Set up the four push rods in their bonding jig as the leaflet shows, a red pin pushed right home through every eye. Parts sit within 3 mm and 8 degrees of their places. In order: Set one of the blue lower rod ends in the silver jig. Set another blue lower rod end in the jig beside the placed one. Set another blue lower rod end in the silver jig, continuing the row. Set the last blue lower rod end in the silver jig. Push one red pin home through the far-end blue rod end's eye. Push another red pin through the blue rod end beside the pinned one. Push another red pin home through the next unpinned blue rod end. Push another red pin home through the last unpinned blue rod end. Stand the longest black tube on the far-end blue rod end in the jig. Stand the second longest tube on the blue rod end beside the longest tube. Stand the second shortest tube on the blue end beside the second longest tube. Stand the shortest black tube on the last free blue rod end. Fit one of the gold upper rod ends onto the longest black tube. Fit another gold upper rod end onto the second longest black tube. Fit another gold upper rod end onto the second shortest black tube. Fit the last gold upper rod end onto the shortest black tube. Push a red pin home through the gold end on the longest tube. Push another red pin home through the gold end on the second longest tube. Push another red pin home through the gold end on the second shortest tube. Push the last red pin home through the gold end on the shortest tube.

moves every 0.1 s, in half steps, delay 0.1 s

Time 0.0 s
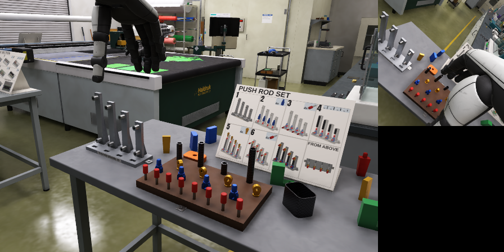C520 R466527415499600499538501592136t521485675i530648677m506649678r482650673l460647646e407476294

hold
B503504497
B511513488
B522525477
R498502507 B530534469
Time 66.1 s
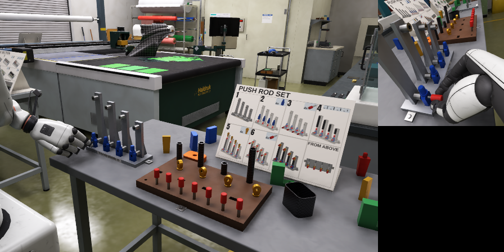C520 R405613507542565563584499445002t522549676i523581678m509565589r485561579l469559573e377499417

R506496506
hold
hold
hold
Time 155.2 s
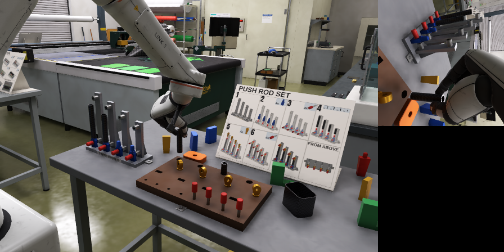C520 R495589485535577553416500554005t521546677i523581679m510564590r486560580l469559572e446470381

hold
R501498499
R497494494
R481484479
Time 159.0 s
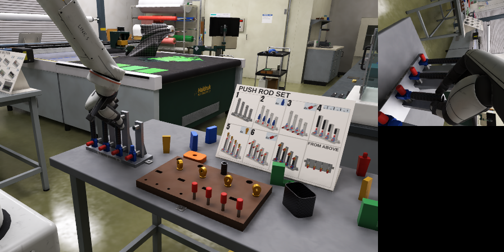C520 R438589495533578553416499554005t522547676i523582678m510564589r486561579l469559572e421461379

R501510499
hold
hold
Rt501510498i501490497
Rt500503499i500496499
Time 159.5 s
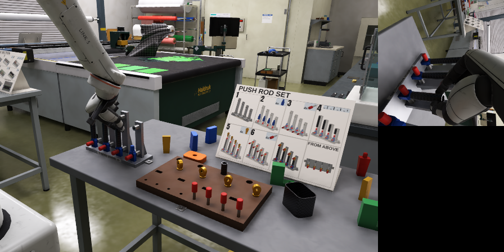C520 R438591495533578553416499554005t522547676i523582678m510564589r486561579l469559572e422461381

Rt500499500i500501500
Ri500501500
Rt501499500i500502500
Rt501498500i500502500
Rt500494500i499507500m500499502r500499502l500499502
R496490487t499489500i499513500m500500503r500496504
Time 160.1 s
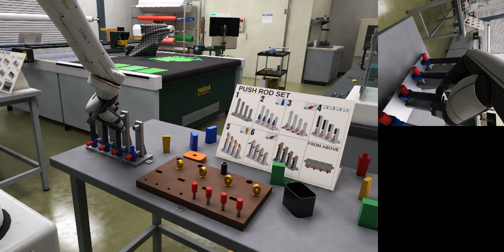C520 R438591495533578553416499554009t522544676i522585678m510564589r486561579l469559572e422461381

R485472472t499490500i499513499m499499510r500498509l501497507
R481460456t500495500m499499507r500499506l501498505
R486458445i500503500m500497507r500500504l502497505
R512472439m500498506r500500503l501498504
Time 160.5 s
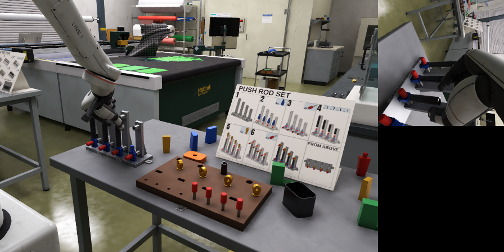C520 R436586490534577554416499554026t521533676i522599678m509562598r486558587l469556578e419458374

R547494434
R573514437r500500503l501500502
R585520441m500501502r500500503l501501502
R591522443r500500503
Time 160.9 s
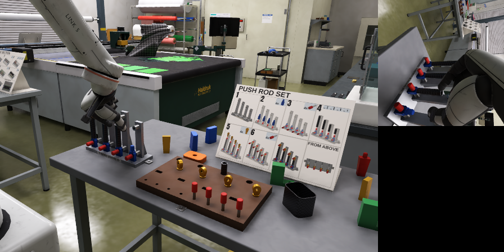C520 R444583477533577554416499554025t522533676i522600678m509560603r486557591l470554582e419456365

R595520451499502499500m500502502l500501502
R597518458
R598516465
R601512470497502497500
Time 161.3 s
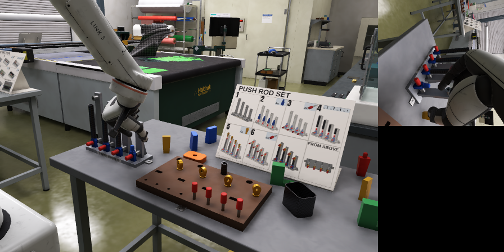C520 R463588466533577555415498553026t522533676i522600678m509562605r486558593l470555584e427458366

R603512472
R603512472
R603512472
R601512473
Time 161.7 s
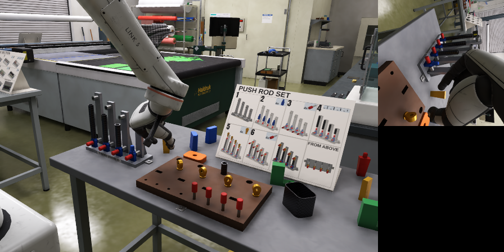C520 R485590460533577554415499553026t522533676i522600678m509562605r486557593l470555585e439462369

R601510473
R602510479
R603512489
R599512504
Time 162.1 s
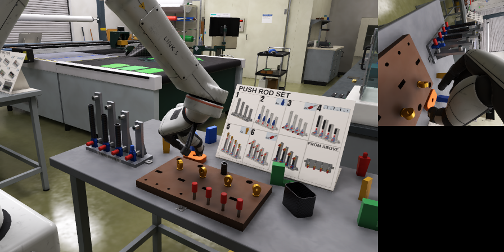C520 R507593455533577554415499553026t522533676i522600678m509562605r486557593l470555585e452468370

R595512520
R580510527500502497500
R561508526
R537502516
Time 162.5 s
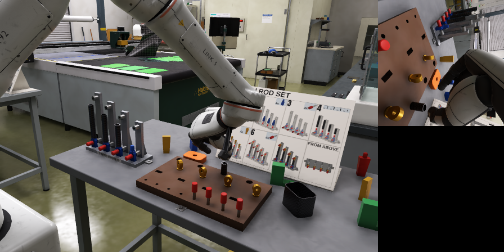C520 R528596458533577554415499553026t522533676i522600678m509562605r486557593l470555585e464479373

R516498507
R501496501
hold
hold
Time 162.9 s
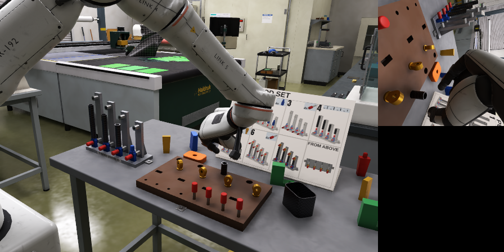C520 R533597461534577554416499554026t522533676i522600678m509562605r486557593l470555585e467482375

hold
hold
R496498501
hold
hold
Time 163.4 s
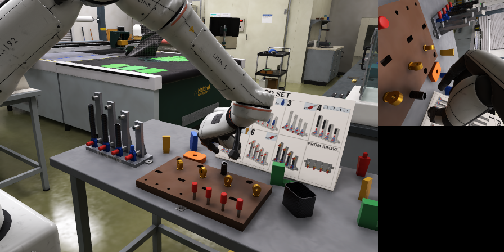C520 R533597461534577554416500554026t522533676i522600678m509562605r486557593l470555585e467482375

R499496499
hold
R499502499t500502500i500497500
R499520499t500504500i500495500
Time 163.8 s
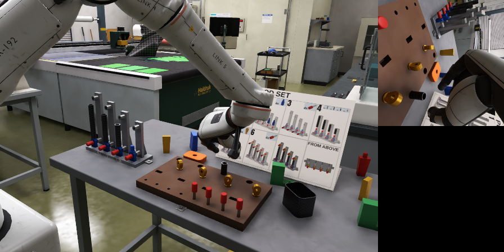C520 R533596461534577554416500554026t522533676i522600678m509562605r486557593l470555585e467482375

R499536499t500504500i500495500
R499540499t500504500i500495500
R497538497t500503500i500495500
R497532497t500503500i500494500
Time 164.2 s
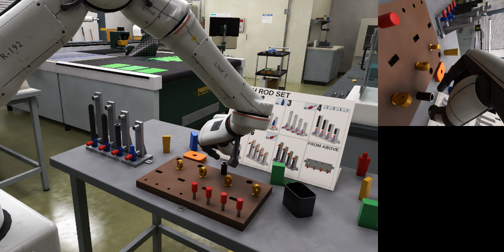C520 R533603461534577554416500554019t522538676i522594678m509562605r486557593l470555585e469485376

R497526497t500504500i500494500
R499512499t499504500i500494500
Rt499504500i500494500
Rt499504500i500494500
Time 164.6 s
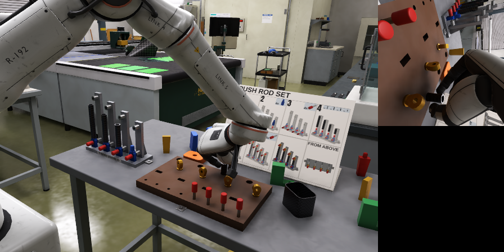C520 R533609461534577554416500554011t522542676i522587679m509562605r486557593l470555585e471488377

Rt500504500i501494500
Rt501500500i500497499
Rt501505498i501493497m500500499r500500499l500500499
Rt501511497i502489496m500499495r500500496l501500496
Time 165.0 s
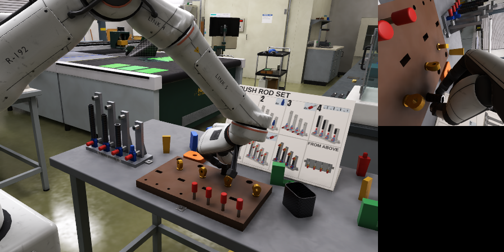C520 R533609461534577554416500554007t521544677i522583679m509562605r486557593l470555585e471487377

Rt501514496i502486495
Ri502487496m500500495r500500496l501501496
Rm500500495r500500496l501501496
Rr500500496
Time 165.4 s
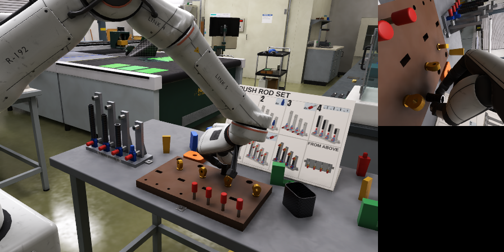C520 R533609461534577554416500554005t521546676i523581678m509562600r486557589l470556580e471488377

R499496499m500500496r500501496l500501497
R499484499m500500496r500501496l500501497
R499468499
R499460499m500500496r499501496l500501497
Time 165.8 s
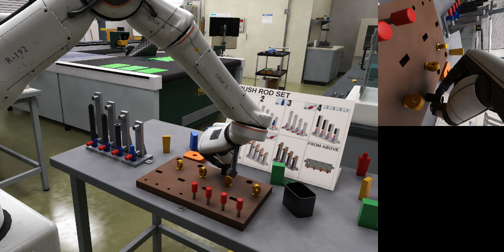C520 R533608461534577554416500554005t521546676i523581678m509562595r486558584l470557576e471487377

R499456499
R499454499m500501497r499502498l500501498
R500454500
R497470500m500502498r500502499l500501499
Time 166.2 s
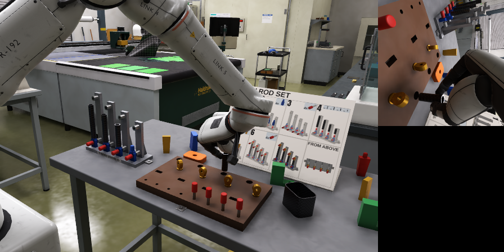C520 R533599461535577554416500554005t521546676i523581678m509562591r486559580l469559573e467482375

R497488500
hold
hold
R481486482
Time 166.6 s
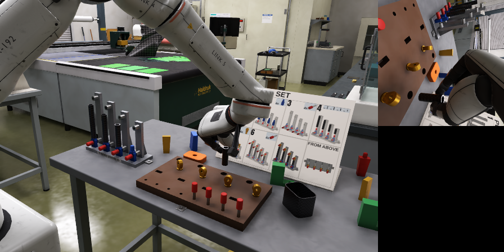C520 R533595461534577554416500554006t521546676i523581678m509565589r486561580l469560572e466481374

R460474464
R436464457
R416466466
R401476493
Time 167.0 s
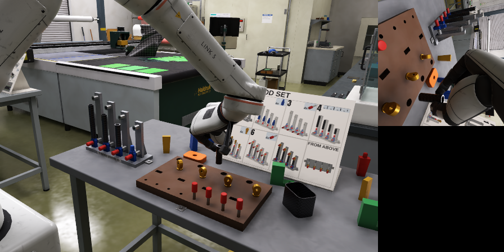C520 R525591455535577554416500554006t521546676i523581678m509565589r486561580l469560572e460474370

R397488520
R396494533
R394496534
R396496535
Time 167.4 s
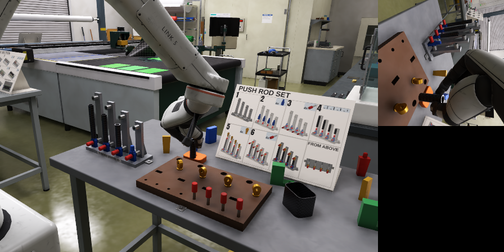C520 R503587457535577554416500555006t521546676i523581678m509565589r486561580l469560572e446465368

R397494534
R397494534
R396496535
R399496535t503513497
